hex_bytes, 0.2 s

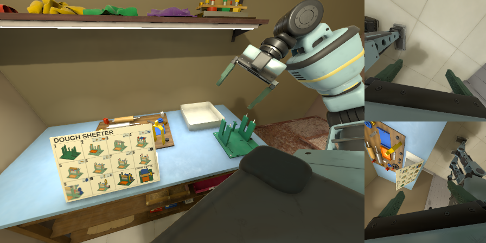R 165 154 358, -55 82 -13, 70 38 -61, 110. L -255 1023 -287, 1 100 0, -83 0 -55, 110. Base. Camera 1441, 0 59 81, 100 0 0

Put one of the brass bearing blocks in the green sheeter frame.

85C75293479379A7B0000800800800800800800000800800800
